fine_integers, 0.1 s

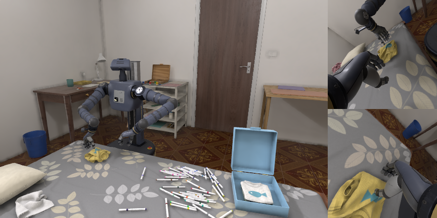R 520 28 61, -1 26 -97, 4 -97 -26, 54, tips 15 12 125, 21 81 125, 4 82 125, -12 82 122, -28 84 109. L 443 323 128, 8 -20 -98, -35 91 -21, 34, tips 15 -23 124, 21 -71 125, 4 -72 125, -13 -72 122, -28 -74 109. Base. Camera 1508 1233 791, -84 -46 -28, -48 88 0
52011,2790,6127,-28817,-672,108,5417,1499,1238,12453,2082,8147,12508,406,8163,12531,-1213,8213,12170,-2779,8362,10923,44253,32251,12781,-5683,30302,-3223,3360,1478,-2285,12436,2150,-7119,12497,414,-7170,12541,-1279,-7212,12165,-2784,-7394,10898,0,0,0

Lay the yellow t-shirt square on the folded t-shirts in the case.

52056,2902,5277,-28813,-670,94,5418,1517,1239,12459,2086,8154,12505,397,8207,12523,-1218,8281,12168,-2775,8448,10925,44255,32244,12781,-5681,30301,-3225,3329,1503,-2341,12441,2147,-7126,12495,416,-7150,12472,-1276,-7219,12161,-2778,-7413,10898,5,0,-4
